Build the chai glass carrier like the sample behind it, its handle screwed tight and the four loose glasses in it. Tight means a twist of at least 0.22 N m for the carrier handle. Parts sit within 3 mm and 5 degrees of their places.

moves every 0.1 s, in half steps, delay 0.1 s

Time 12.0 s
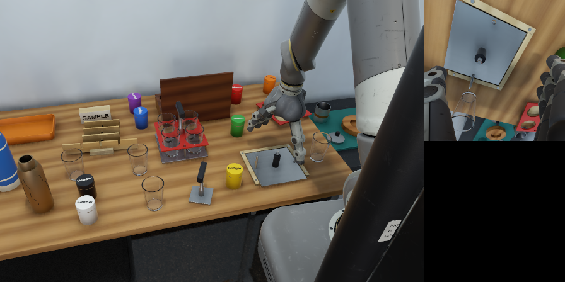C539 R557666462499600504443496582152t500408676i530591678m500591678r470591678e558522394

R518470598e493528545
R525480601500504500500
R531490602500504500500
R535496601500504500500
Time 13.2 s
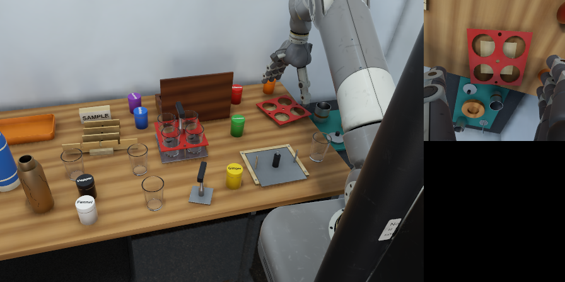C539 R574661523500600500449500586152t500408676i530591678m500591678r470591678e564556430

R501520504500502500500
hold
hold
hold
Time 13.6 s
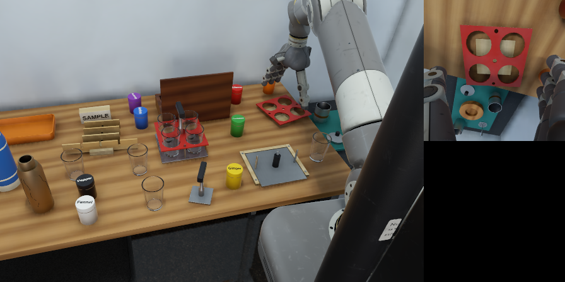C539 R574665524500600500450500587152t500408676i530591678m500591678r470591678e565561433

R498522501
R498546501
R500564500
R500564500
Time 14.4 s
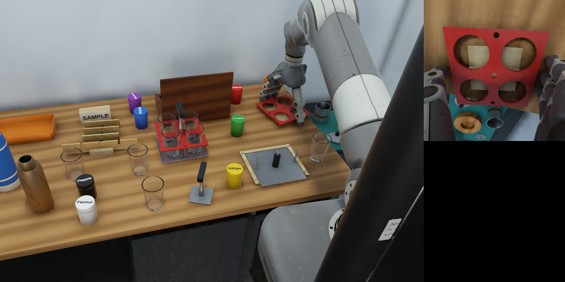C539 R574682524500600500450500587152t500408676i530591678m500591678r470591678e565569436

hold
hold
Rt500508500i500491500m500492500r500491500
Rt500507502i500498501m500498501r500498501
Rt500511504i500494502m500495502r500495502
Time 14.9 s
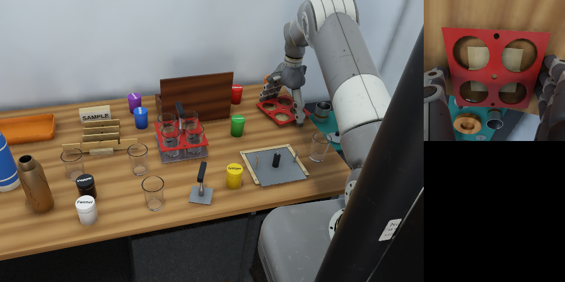C539 R574682524500600500450500587150t500412677i530586679m500586679r470586679e565569436

Rt500502498i500496499m500497499r500496499
Rt500500498i500495499m500494499r500494499
Rt500493497i500502498m500499498r500499498
Ri500505500m500497500r500505500
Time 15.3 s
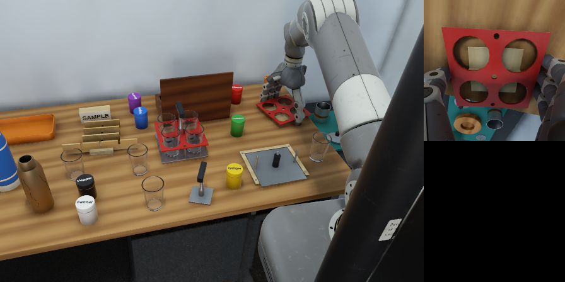C539 R574682524500600500450500587143t500415677i530582678m500582678r470582678e565569436

Rt500511503i500494502m500495502r500494502
Rt500526505i500485503m500489503r500486503
Rt500534505i500480503m500485503r500481503
Rm500483503
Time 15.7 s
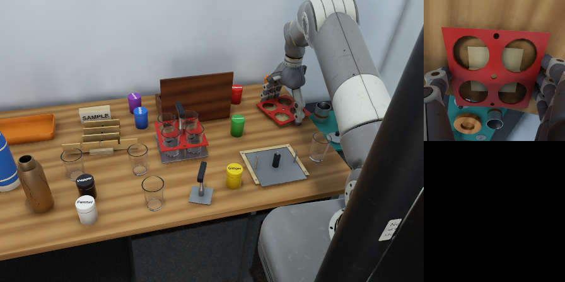C539 R574682524500600500450500587138t500418678i530580679m500580679r470580679e565569436

Rr500484503
R500490500
R500474500
R496456488t500528504m500484503r500485503
R492442469e483444470
R486436451500504500500t500526504i500486503m500485503r500486503
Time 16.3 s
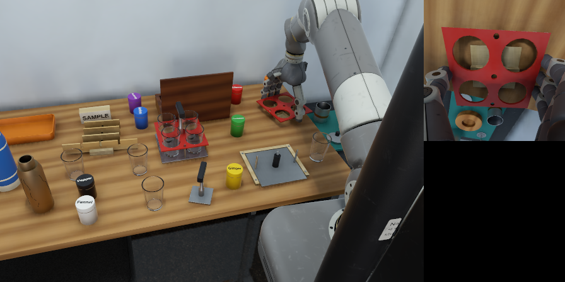C539 R573677523500600500450500587138t500418678i530580679m500580679r470579679e564565435

R482438436500508500500t500525504i500487503m500486503
R480446426500510500500i500487502r500487502
R476454418499510498500t500524503
R476468413497510500500
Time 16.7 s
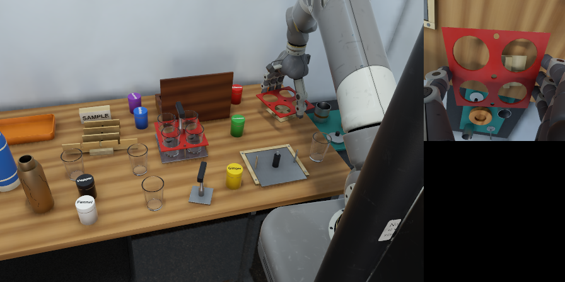C539 R570664510500600501454499589138t500418678i530579679m500580679r470580679e560547423

R478482410497510500500
R480494406497510500500t500523504i500489503m500487503r500488503
R478500404497510500500t500521504i500489502m500489502r500489502
R478504407498510501500t500519504i500490502r500490502
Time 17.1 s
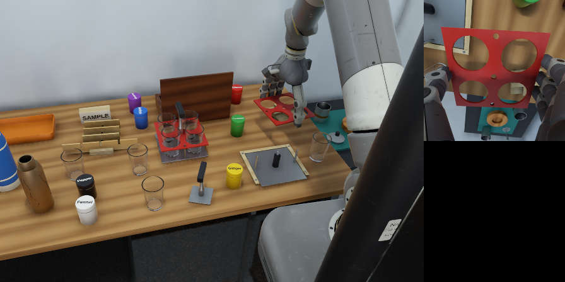C539 R565660490500600501461499592138t500418677i530579679m500579679r470579679e557533409

R481506407498510501500t500518504m500490502
R482508406497508500500i500491502
R481508407497508500500r500491502
R482510416499510498500
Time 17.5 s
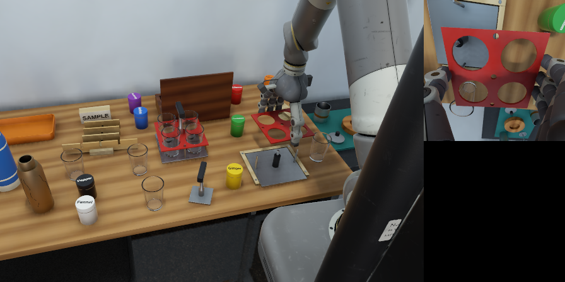C539 R560661467500600501469499595139t500417677i530579679m500579679r470579679e556523394

R487514425499508498500
R489520446498504501500
R493526468498502501500
R496522485
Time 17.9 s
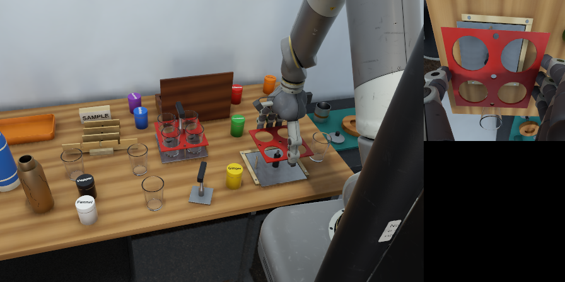C539 R557664453500600501474499596139t500417677i530579679m500579679r470579679e556520389

hold
hold
hold
hold
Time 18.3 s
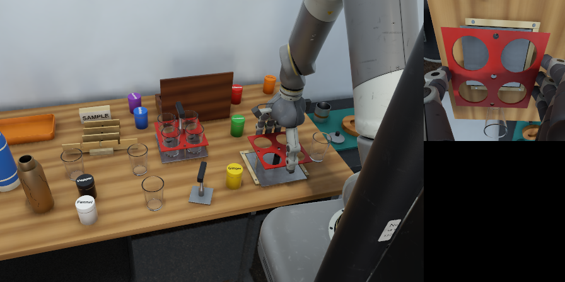C539 R556667452500600500474500597139t500417677i530579679m500579679r470579679e555521390

R501504502
R500508503
R500510503
R500508500
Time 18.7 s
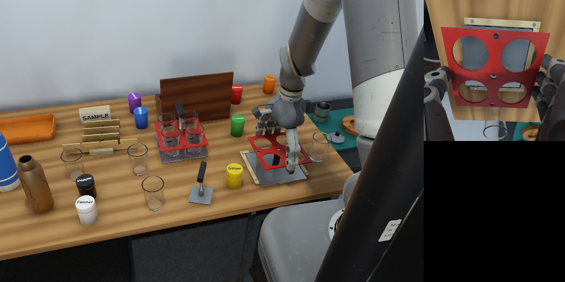C539 R556669452500600500474500597139t500417677i530579679m500579679r470579679e555521391

R500506500
R500508500
R500510500e489506506
R500510500e489506506
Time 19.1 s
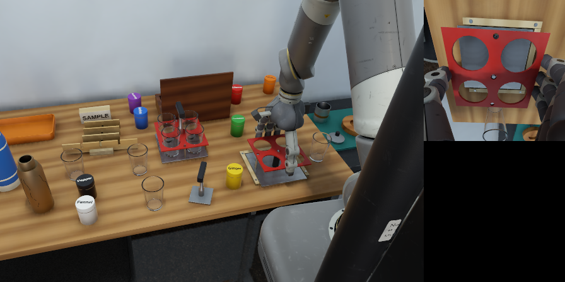C539 R557671452500600500474500597139t500417677i530579679m500579679r470579679e555522392

R499510498
R500508500
R500506500
R500506500
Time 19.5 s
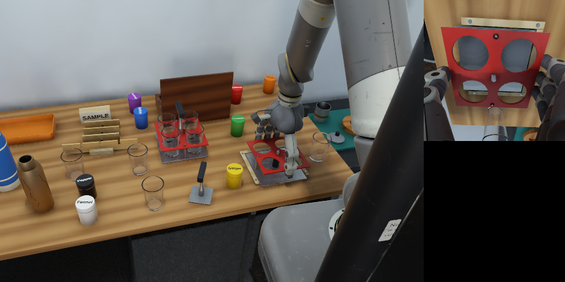C539 R556673452500600500474500597139t500417677i530579679m500579679r470579679e553523394

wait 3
Rt500509502i500495501m500495501r500495501
Rt500499500i500500501m500500501r500499500
Rt500499500i500502500m500502500r500502500
Rt500498500i500503500m500503500r500503500
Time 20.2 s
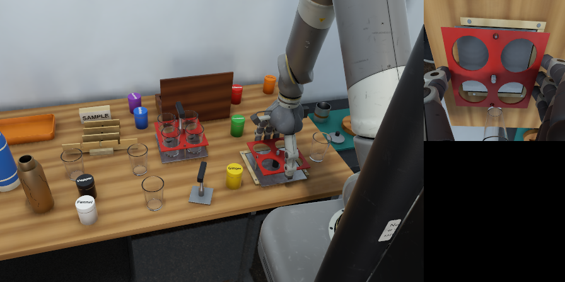C539 R556674452500600500474500597141t500416677i530580679m500580679r470580679e553524395

Rt500497500i500504500m500504500r500504500
Rt500495500i500505500m500505500r500504500
Rt500496500r500504500
Ri500502500
R500492500m500501500
R500478500i500501499m500501499
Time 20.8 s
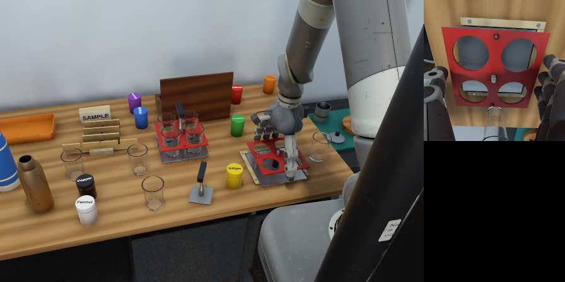C539 R556673452500600500474500597152t500410676i530587679m500587679r470587678e553524395

R500468500t500500499
R502464499
R500472500
R500486500
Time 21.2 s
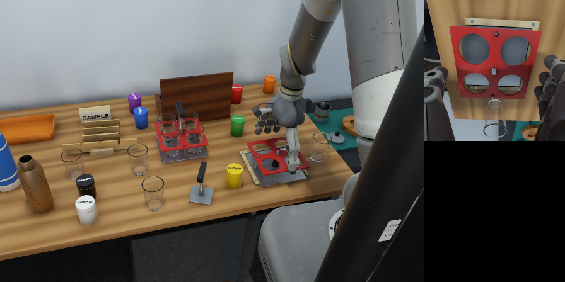C539 R557666452500600500474499597152t500410676i530587678m500587678r470587678e555521390

hold
hold
hold
R490486493500492500500t500509500i500491500m500491500r500493499
R475474486500482500500t500513500i500488500m500488500r500489499
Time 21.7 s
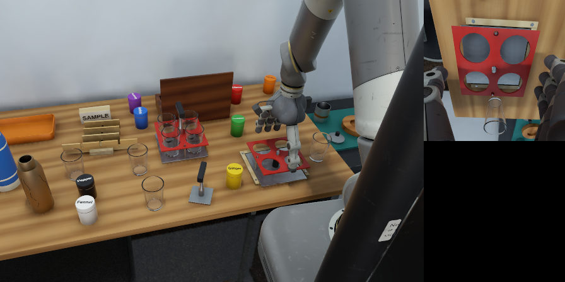C539 R557666452500600500474500597152t500410676i530588678m500587678r470587678e555520389

R455468473500470500500t500512500i500488500m500488500r500489500
R438468464500460500500t500508500i500489500m500489500r500488500
R422468456499452498500t500506500i500488500m500489500r500488500
R410466450499448498500t500506500i500488500m500489500r500489500
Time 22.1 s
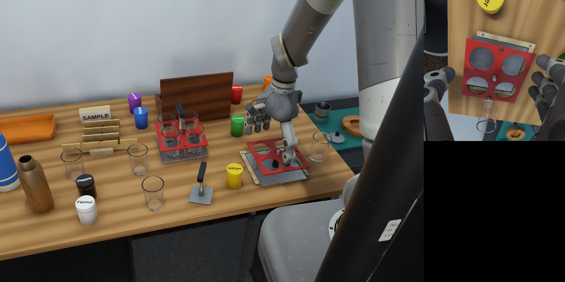C539 R547659447499600500454499589126t500423676i530573678m500573678r470574678e556516381

R406466448500446500500t500507500i500488500m500489500r500488500
R406468448500446500500t500508500i500488500m500488500r500488500
R408472446500446500500t500508500i500488500m500488500r500488500
R406478448498446501500t500509500i500488500m500488500r500488500
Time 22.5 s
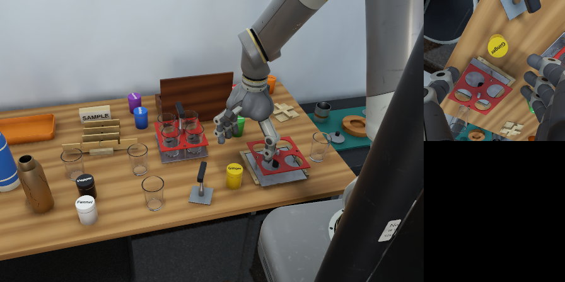C539 R527652435500600501422500563105t500430676i530558678m500559678r470559678e557513371

R411484451498450501500t500510500i500488500m500488500r500488500
R423492457498456501500t500511500i500488500m500488500r500488500
R438504464498464501500t500511500i500488500m500488500r500488500
R453512473500472500500t500510500i500488500m500488500r500488500
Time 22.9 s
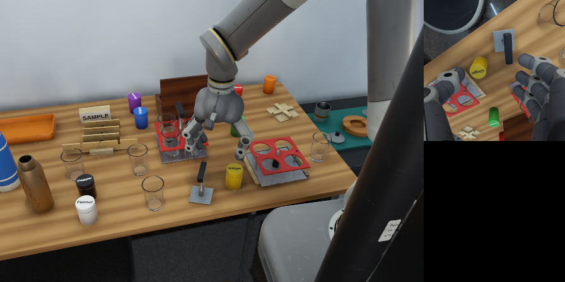C539 R506648423500600500403500526077t500442676i530542678m500543678r470543678e554513368

R472522486500484500500t500511500i500488500m500488500r500488500
R488528494498494501500t500511500i500494500m500489500r500489500
R497520500t500512500i500495500m500495500r500495500
Rt500512500i500496500m500496500r500496500
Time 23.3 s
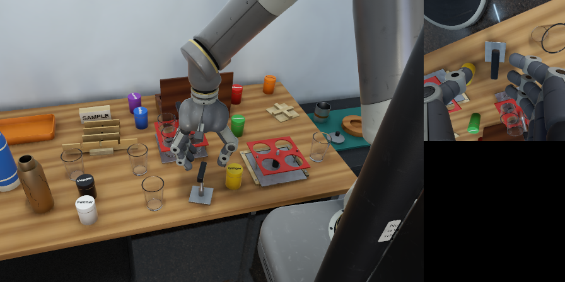C539 R501653421501600500401501515054t500453676i530530678m500530678r470530678e550515370

Rt500513500
R502498499t500505500i500499500m500499500r500499500
Rt500507498i500495499m500496499r500496499
R500504500t500505499i500499500m500499500r500499500
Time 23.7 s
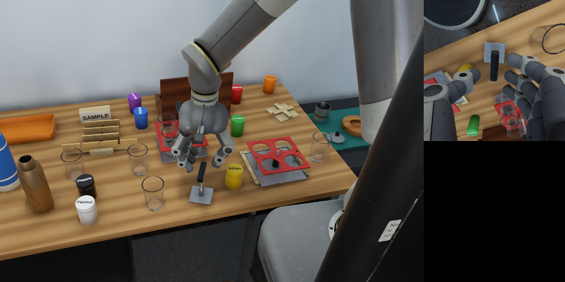C539 R501653421500600500401500515038t500465676i530527678m500527678r470527678e550515370

R500522500t500508498i500497499m500496499r500496499
R500540500t500515496i500494498m500493498r500493498
R500544500t500501500i500501500m500501500r500501500
R500536500i500503501m500504501r500504501e476512511
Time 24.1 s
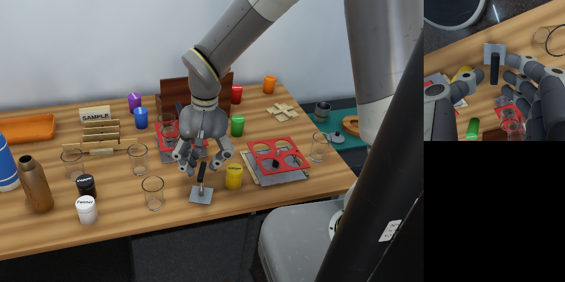C539 R501658421500600500401500516026t500473674i530523677m500523677r470523677e547516372

R503520500t500495502
R502506499
Rt500499501
hold
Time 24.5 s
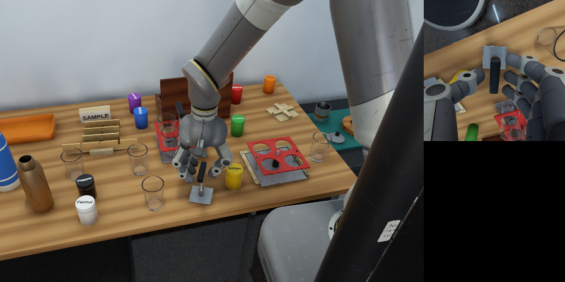C539 R501663421500600500401500516031t500472675i530526678m500526678r470526678e544518374

Rt500503500i500496500m500496500r500496500
Rt500512500i500488500m500488500r500488500
hold
Rt500504499i500498499m500498499r500498499
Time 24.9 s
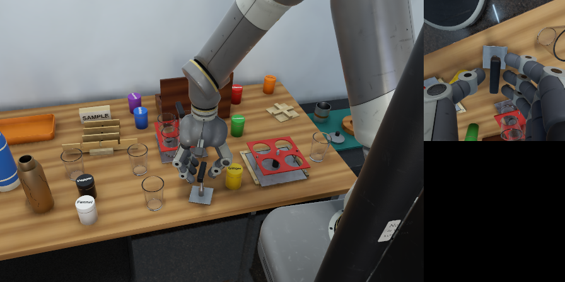C539 R501663421500600500401500516025t500475676i530522678m500522678r470522678e544518374

Rt500511496i500495498m500494498r500495498
Rt500520491i500490496m500490496r500490496
R500496500t500525488i500486495m500486495r500486495
R500482500
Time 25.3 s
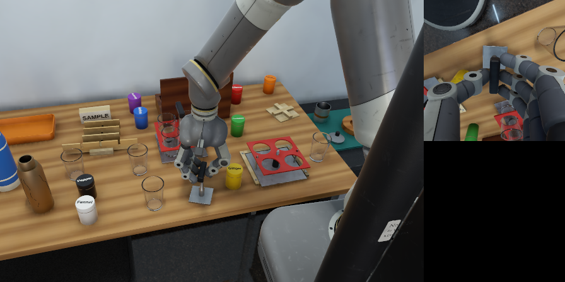C539 R501663421500600500401500516011t500482675i530516677m500516677r470516677e544518374

R503464500i500486495m500487495r500486495
R512450506
R524444512500498500500
R544444522500492500500
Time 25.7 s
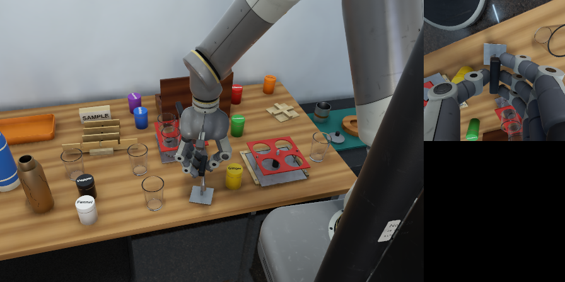C539 R503655421500600500401500515010t500483674i530516677m500516677r470516677e551514369

R563446531500486500500
R579456539498478501500
R584470542498472501500
R585484544500470500500
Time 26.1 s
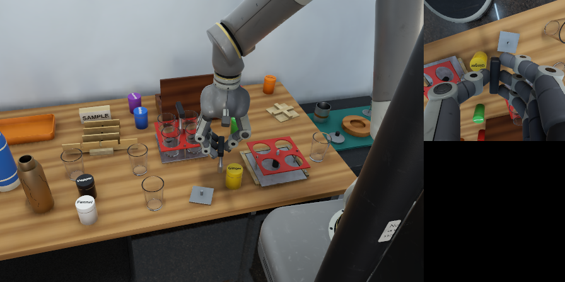C539 R515645427499600500400499505010t500483674i530516677m500516677r470516677e560512366

R585494547500468500500
R586498548498468501500
R585498551498470501500
R583496551500470500500
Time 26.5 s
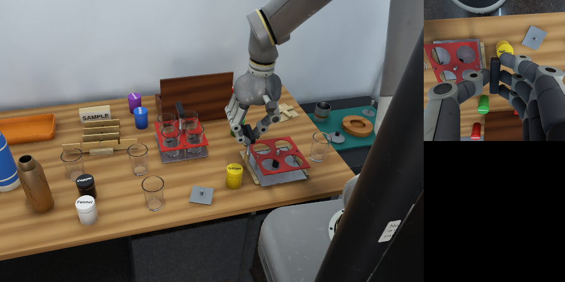C539 R536642439497600499402497478010t500483674i530516677m500516677r470516677e565511368

R580496548501470502500
R571500545501474502500
R557508537500478500500
R536518525502486499500
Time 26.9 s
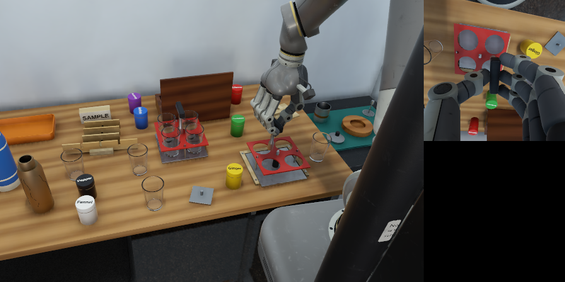C539 R551642448496600498408495460010t500483674i530516677m500516677r470516677e567512372

R520522513502494499500
R508514504
hold
hold
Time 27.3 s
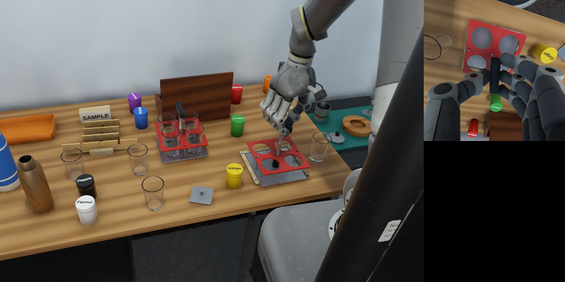C539 R557646452496600498411496454010t500483674i530516677m500516677r470516677e567514377

hold
R502504499
R502510499
R502510499t500522490m500486495
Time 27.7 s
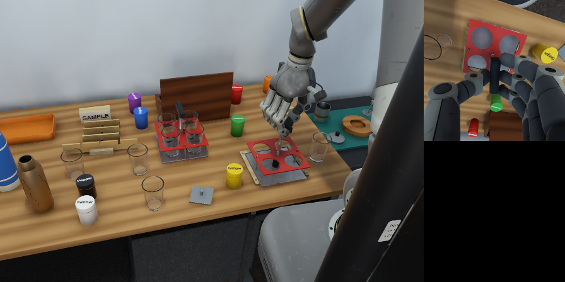C539 R557646452496600498411496454010t500483674i530516677m500516677r470516677e567514377

R500508500
R500508500
R500510500
R500508500
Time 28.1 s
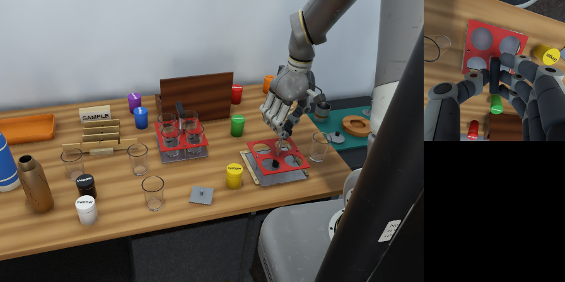C539 R557648451497600498411496454010t500483675i530516677m500516677r470516677e566514379

R500506500
hold
R500502500500502500500
R500502500500514500500
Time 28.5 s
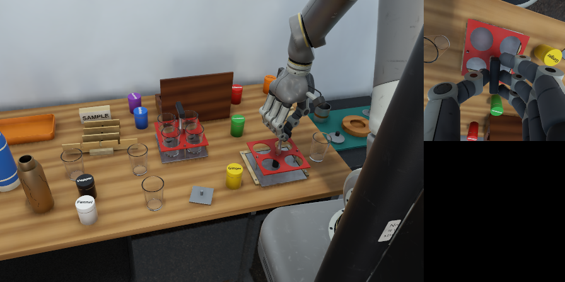C539 R557650452497600498411496454010t500483675i530516677m500516678r470516677e566515380

R500502500500530500500
R500502500500544500500
R500502500500552500500e488498494
R500502500500558500500
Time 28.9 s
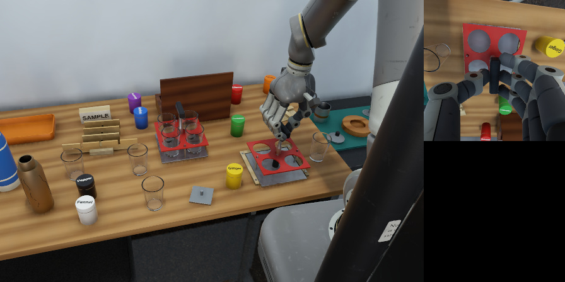C539 R557650452496600499402496478010t500483675i530516677m500516678r470516677e565514379

R500502500500560500500
R502502499500558500500
R500502500500552500500
R500502500500532500500
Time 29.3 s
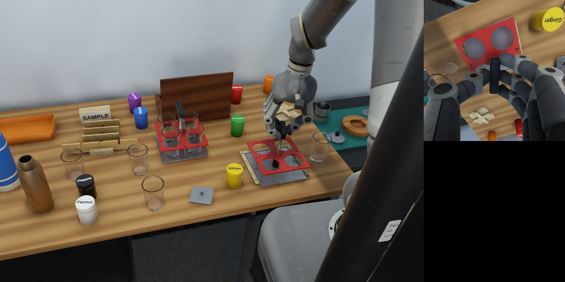C539 R557650451496600501402496521010t500483675i530516677m500516678r470516677e563514378

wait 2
Rt500517493i500490496m500489496r500489496
Rt500506498i500496499m500496499r500496499
Rt500499500i500501500m500501500r500501500
Rt500498500i500502500m500502500r500502500
R502502499t500497500i500503500m500503500r500503500
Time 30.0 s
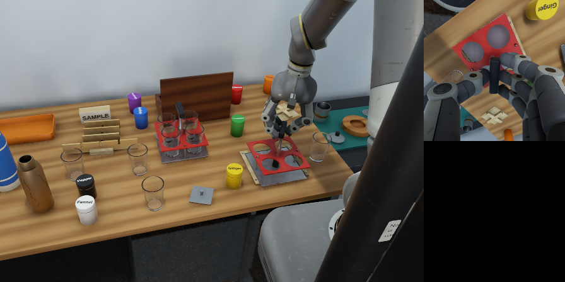C539 R557650451496600501405496530012t500481675i530516678m500517678r470517678e563514378

Rt500496500i500504500m500504500r500504500
Rt500487500i500513500m500513500r500513500
Rt500479501i500520500m500520500r500520500
Ri500518500m500518500r500518500
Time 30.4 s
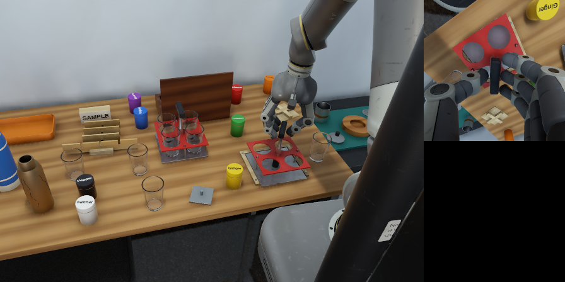C539 R557650451496600501405496530023t500476675i530522678m500522678r470523678e563514378

hold
Rt500494500i500505500
hold
R495500496
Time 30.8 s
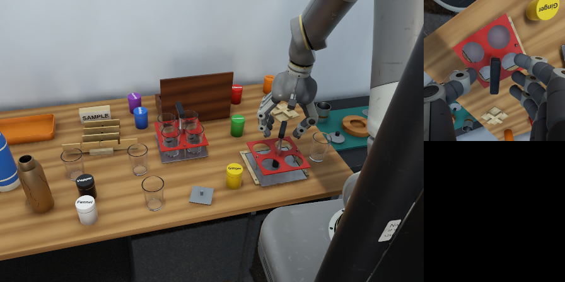C539 R557650451496600501405496530057t500459676i530540678m500540678r470540678e563514378

R470496483499498496500
R441492471498498491500
R422494486498496494500
R424500514499496498500
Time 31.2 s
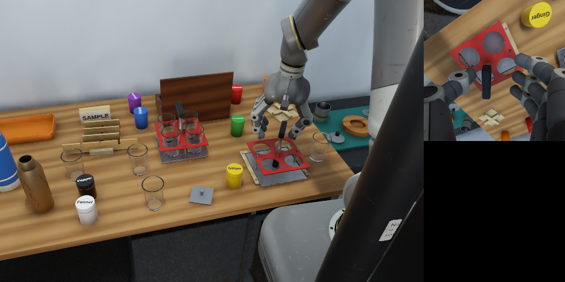C539 R550649448499600501404499529059t500458676i530540678m500540678r470540678e562514375

R451502551500496500500
R485500571500496500500
R531500562500496503500t500502500
R565500537500494503500
